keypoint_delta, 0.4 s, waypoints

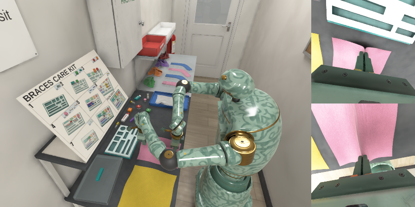R 123 842 649, 1 100 0, 23 -1 97, 2. L -70 843 699, 2 100 2, 22 -2 98, 2. Base. Camera 887, 0 60 80, 100 0 0

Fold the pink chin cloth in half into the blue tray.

R500463500501500505499500497 L499463502502501498502500498 B500500500
